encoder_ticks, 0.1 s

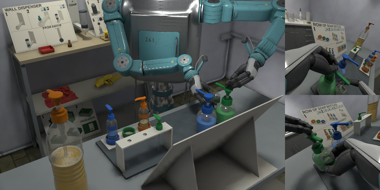R joints 48 -14 -88 86 -15 -70 137, 387 275 77, 20 80 -56, 97 -26 -2, 31, tips 15 22 124, 24 68 125, 6 69 125. L joints 89 103 -102 126 115 -12 28, 422 323 181, 22 -79 -57, -96 -26 -1, 0, tips 16 -41 124, 23 -52 125, 6 -48 124. Torso joints 311. Base. Camera 1510 220 707, -86 -19 -48, -21 98 -2
2594,1891,1045,3032,1875,1249,3606,31,15,22,124,24,68,125,6,69,125,3057,3216,883,3477,3353,1916,2371,0,16,-41,124,23,-52,125,6,-48,124,311,0,0,2048

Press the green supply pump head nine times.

2594,1891,1045,3033,1875,1248,3606,16,18,49,116,22,56,122,5,54,120,3046,3224,914,3485,3335,1898,2403,0,16,-44,123,23,-51,125,6,-50,125,311,0,0,2048
